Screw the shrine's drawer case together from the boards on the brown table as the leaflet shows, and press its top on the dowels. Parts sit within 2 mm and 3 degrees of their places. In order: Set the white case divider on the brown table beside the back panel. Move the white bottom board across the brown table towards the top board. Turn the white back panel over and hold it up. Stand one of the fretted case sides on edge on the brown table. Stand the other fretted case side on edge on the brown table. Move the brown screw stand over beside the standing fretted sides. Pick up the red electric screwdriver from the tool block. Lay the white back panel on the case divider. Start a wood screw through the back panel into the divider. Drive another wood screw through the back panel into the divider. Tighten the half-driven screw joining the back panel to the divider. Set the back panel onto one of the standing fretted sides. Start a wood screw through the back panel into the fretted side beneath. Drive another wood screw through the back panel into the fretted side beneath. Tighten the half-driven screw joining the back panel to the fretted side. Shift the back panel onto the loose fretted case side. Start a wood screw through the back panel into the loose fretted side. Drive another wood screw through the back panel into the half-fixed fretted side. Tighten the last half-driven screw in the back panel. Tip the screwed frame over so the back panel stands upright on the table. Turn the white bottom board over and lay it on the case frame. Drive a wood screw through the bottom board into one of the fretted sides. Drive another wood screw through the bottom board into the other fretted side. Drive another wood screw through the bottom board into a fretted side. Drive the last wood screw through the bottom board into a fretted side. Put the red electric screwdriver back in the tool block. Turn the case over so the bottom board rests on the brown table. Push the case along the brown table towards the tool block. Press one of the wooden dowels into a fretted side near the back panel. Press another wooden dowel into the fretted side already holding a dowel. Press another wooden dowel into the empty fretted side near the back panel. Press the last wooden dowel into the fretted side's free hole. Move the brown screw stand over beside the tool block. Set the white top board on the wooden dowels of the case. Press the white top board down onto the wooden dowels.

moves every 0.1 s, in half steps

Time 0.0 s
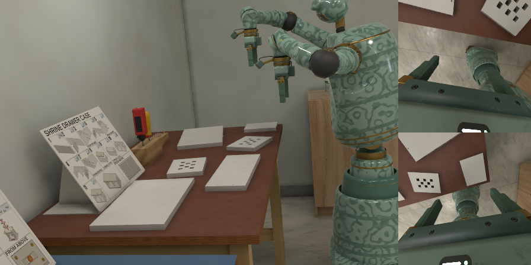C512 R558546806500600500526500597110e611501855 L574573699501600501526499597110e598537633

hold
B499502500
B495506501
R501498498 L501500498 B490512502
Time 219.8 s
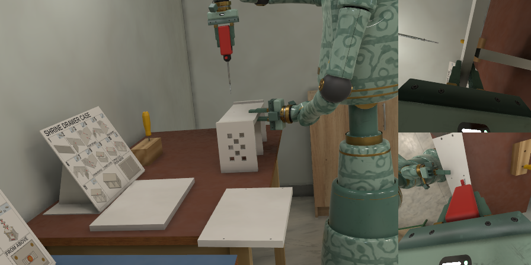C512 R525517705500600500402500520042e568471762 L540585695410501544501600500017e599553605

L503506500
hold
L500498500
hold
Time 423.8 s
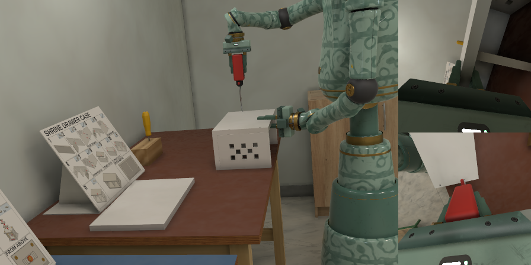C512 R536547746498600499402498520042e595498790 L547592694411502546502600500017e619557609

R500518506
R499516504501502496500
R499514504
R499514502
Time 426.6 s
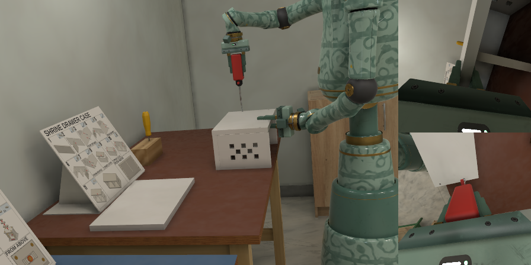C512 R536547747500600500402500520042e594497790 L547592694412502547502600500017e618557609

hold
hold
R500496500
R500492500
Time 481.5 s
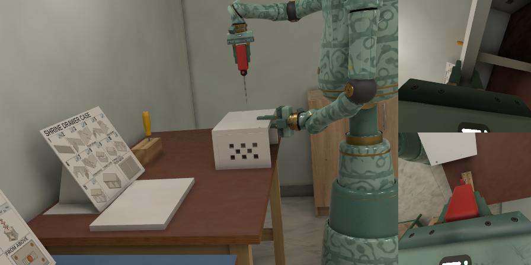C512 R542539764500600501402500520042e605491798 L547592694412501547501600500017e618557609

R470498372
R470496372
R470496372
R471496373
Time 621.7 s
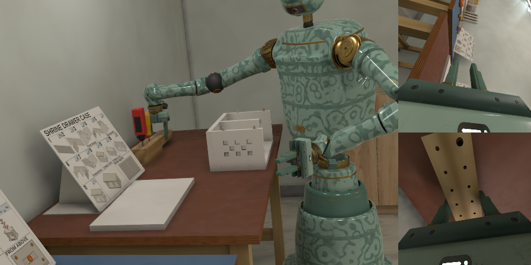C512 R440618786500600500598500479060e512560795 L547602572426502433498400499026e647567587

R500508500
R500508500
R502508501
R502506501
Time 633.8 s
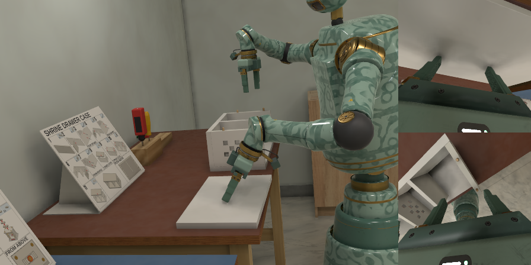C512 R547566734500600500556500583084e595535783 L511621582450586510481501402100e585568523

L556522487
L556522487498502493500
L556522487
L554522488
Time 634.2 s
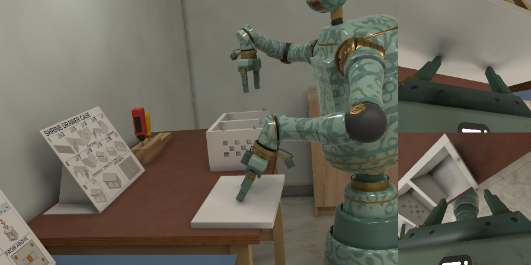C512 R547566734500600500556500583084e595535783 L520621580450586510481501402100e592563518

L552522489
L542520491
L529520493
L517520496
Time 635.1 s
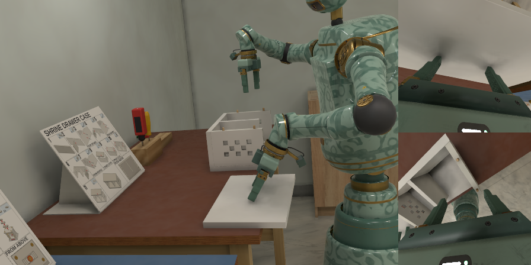C512 R547566734500600500556500583084e595535783 L528621578452587510480500402100e596558515

L501448498491514511500
L500448500485526524500
L497460500482538534500
L499470502476542540500
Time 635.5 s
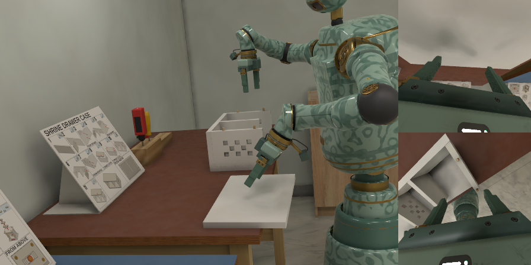C512 R547566734500600500556500583084e595535783 L527611578441580511464486408100e599551512

L500472500472542545500
L500474500468540547500
L500474500466538547460
L500472500464534548460
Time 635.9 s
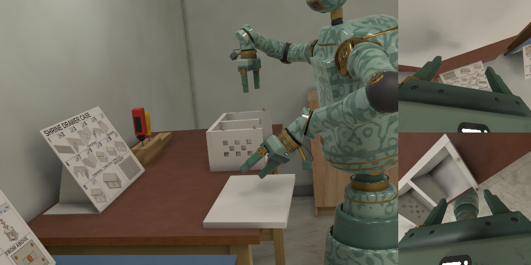C512 R547566734500600500556500583084e595535783 L527606578423563515450457425100e603545510

L500468500461532549461
L503468500459528549500
L503470500459522549500
L501470498457518550500
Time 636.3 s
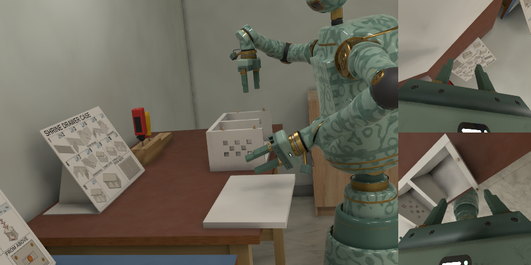C512 R547566734500600500556500583084e595535783 L528599578408535519460419458050e605543510

L501470498456516552500
L503470500456512549500
L504472498458508546500
L504478498467504535500
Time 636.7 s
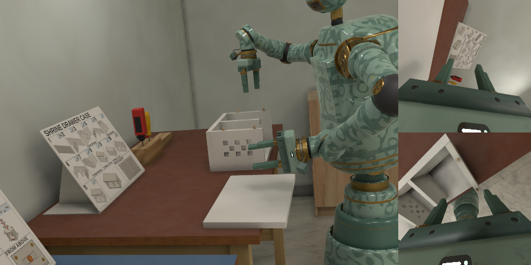C512 R547566734500600500556500583084e595535783 L528594577403511521486402487050e606547511

L503488500481502523500
L500494500491500511500
hold
hold
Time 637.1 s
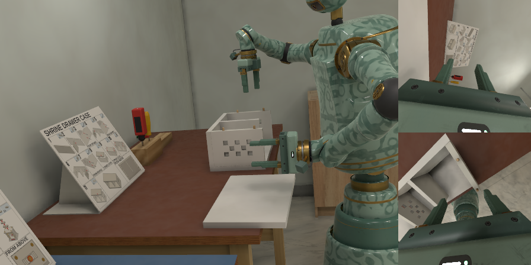C512 R547566734500600500556500583084e595535783 L528591577402500522500400500050e606549511

hold
B496501500
B485503500
B470506499
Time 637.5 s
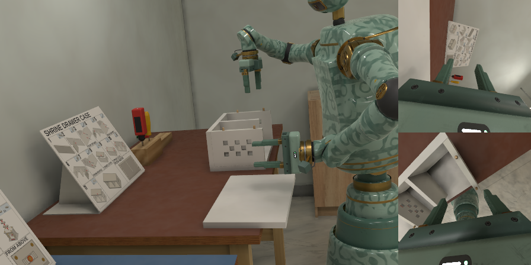C512 R550566733500600500556500583084e597535782 L532592576402500522500400500050e609549510

L510496498 B456508499
B448509499
B447510499
B451509499
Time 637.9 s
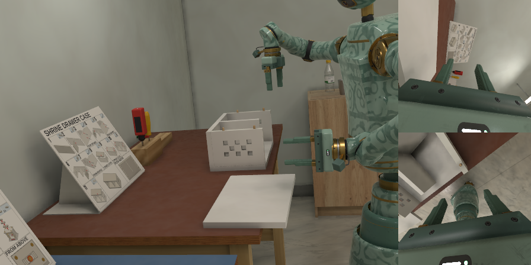C512 R573566728500600500556500583084e618535778 L554591572402500522500400500050e628549506

B461507499
B475505500
hold
hold
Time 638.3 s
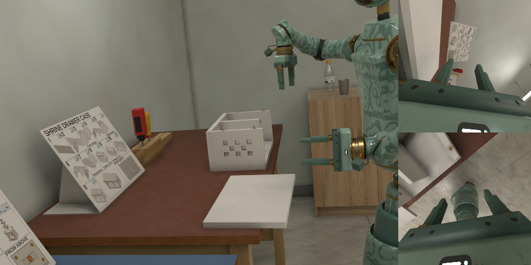C512 R582565726500600500556500583084e629535775 L562591570402500522500400500050e640549503

hold
hold
hold
hold
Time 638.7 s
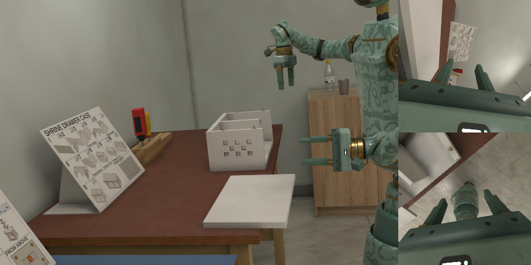C512 R582566726500600500556500583084e629535775 L562591570402500522500400500050e640549503

hold
hold
hold
L500512500
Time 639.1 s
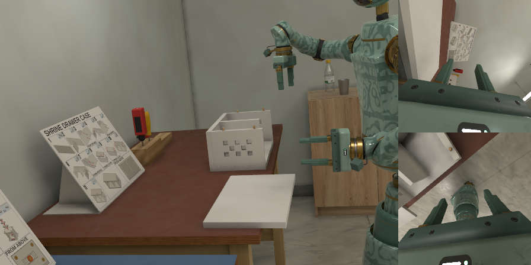C512 R581566726500600500556500583084e629535775 L562591570402500522500400500050e639549503

L500530500
L500556500
L502578501
L502592501
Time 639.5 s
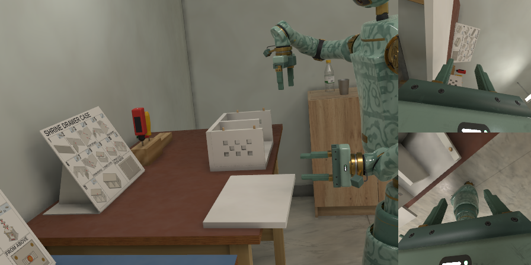C512 R581566726500600500556500583084e629535775 L562605570402500522500400500050e640558506

L500594500
L496584502500502500500
L492570504
L487544502
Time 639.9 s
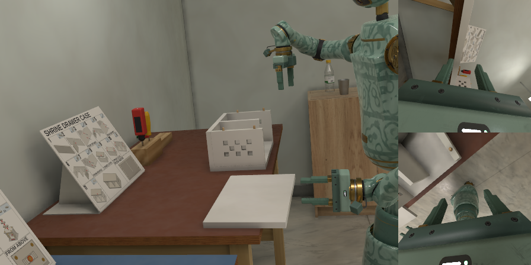C512 R581566726500600500556500583084e629535775 L561620570403499523501400500050e641571511

L487520502
hold
L497500500
L500500500
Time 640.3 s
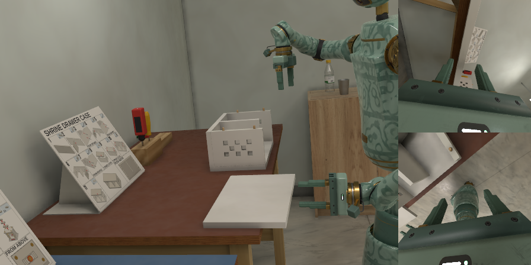C512 R581566726500600500556500583084e629535775 L559623571403500523500400500050e640573513

hold
L500500500
L490506502
L480512504
L464510509
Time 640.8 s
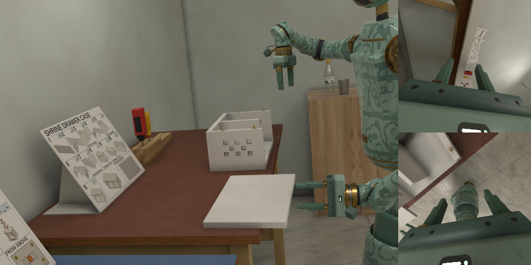C512 R581566726500600500556500583084e629535775 L557624571403500523500400500050e639575514

L448506511
L441502513
L441500513
L453500512
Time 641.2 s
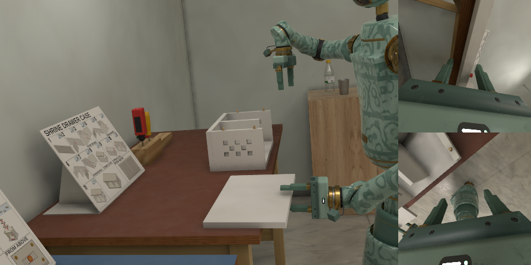C512 R581566726500600500556500583084e629535775 L545625574403499523501400500050e634579518

L467500508
L482498503
hold
hold
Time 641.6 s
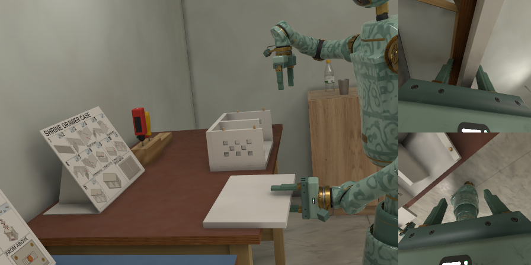C512 R581566726500600500556500583084e629535775 L541625575403500523500400500050e632581519

hold
hold
L502500501500500500460
L500500500500500500460
L500500500500500500465
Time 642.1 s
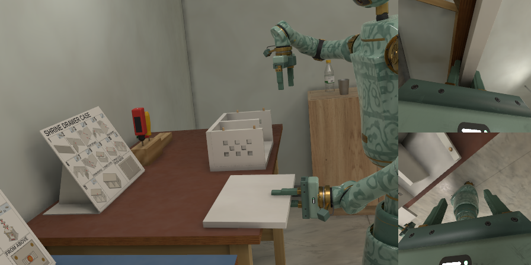C512 R581566726500600500556500583084e629535775 L541625575403500523500400500021e632581519

L501504498
hold
hold
L503492500
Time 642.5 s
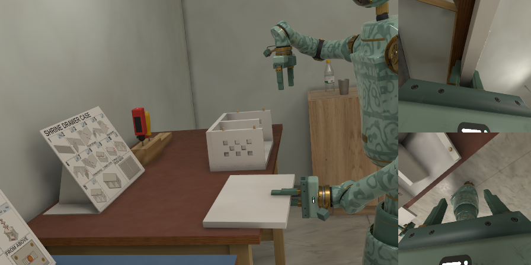C512 R581566726500600500556500583084e629535775 L541625575403500523500400500017e632581519

L502474501498504499500e495478485
L499436510500512503500e491456471
L494398519500524506500
L494378529501534508500
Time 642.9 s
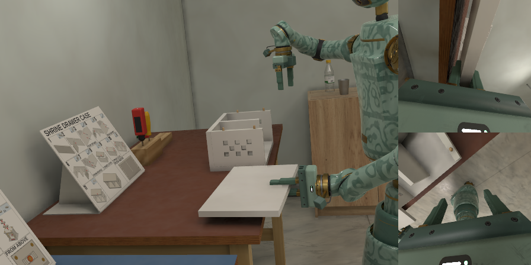C512 R581566726500600500556500583084e629535775 L540614577406504533496400500017e630571513

L493366533501540508500
L493364536504542508500
L494364535504542508500
L496374533502538510500
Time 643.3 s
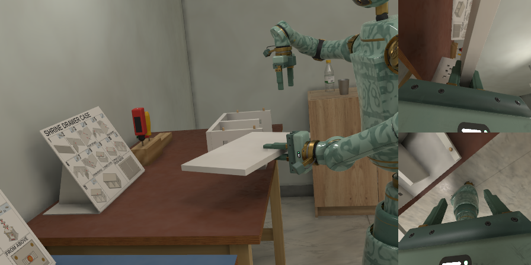C512 R581566726500600500556500583084e629535775 L539588585422503563496400501017e629553506

L495382527502534510500
L494392529505534507500
L490398531505536507500
L482408540505536507500
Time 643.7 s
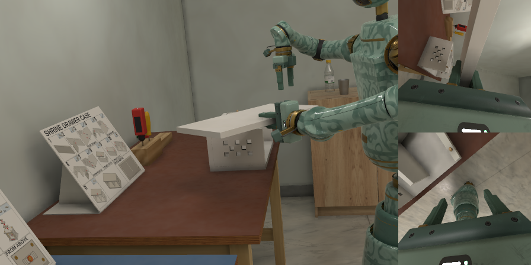C512 R581566726500600500556500583084e629535775 L539567592444503583498400502016e625544505

L471432565506538505500e416482528
L462456591505540504500e386482548
L458476608505542504500e370478570
L457490613505542504500e367472592
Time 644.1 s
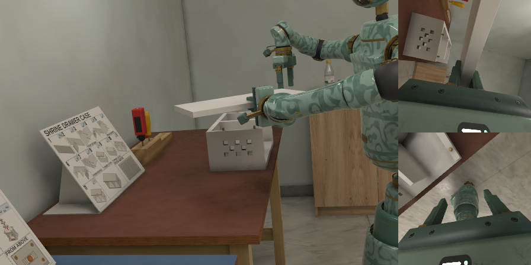C512 R581566726500600500556500583084e629535775 L531558610474502597499400502017e603538515

L457494610503540503500e373472610
L460494597502534501500e394482612
L469494571504524501500e433500588
L482492543506512502500
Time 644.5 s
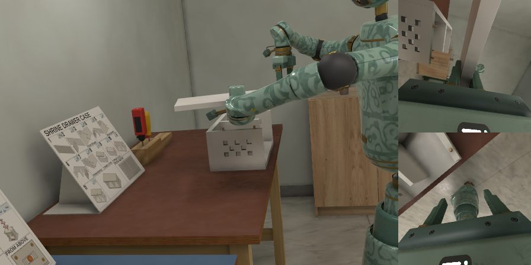C512 R581566727500600500556500583084e629535775 L523558630503502600500400502017e580533537

L494494516504504501500
L500492503
hold
L503494500507498501500
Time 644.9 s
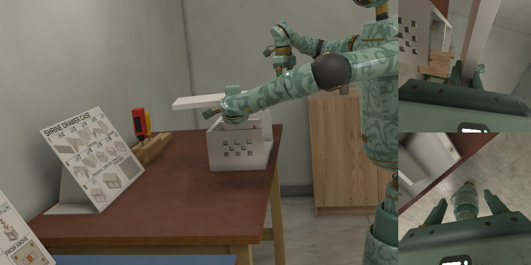C512 R581566726500600500556500583084e629535775 L522558633504502600500400502017e579534540

hold
L504494498507500501500
hold
hold
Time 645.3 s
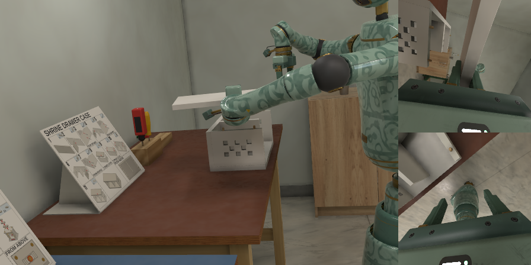C512 R581566726500600500556500583084e629535775 L523558632504501600500400501017e579534540

L502494501506500500500
hold
B501502497
B503506489
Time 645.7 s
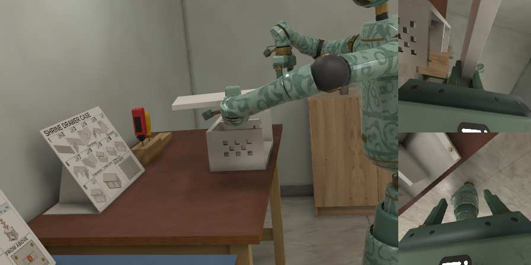C512 R581566726500600500557500582084e629535775 L522558633505501600500400501017e578535540

B506511480
B509516470
L501494498 B512521460
B516525451
